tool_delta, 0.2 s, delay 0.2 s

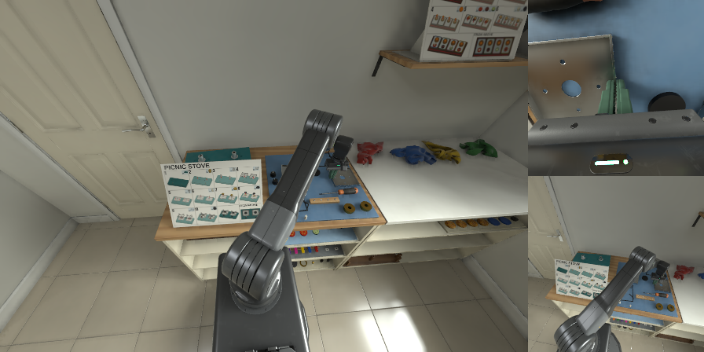R 389 733 703, 0 100 0, -100 0 -6, 3. Base. Head -6 46. Camera 758, 0 72 69, 100 0 0

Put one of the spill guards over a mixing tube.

R500500474500500500497
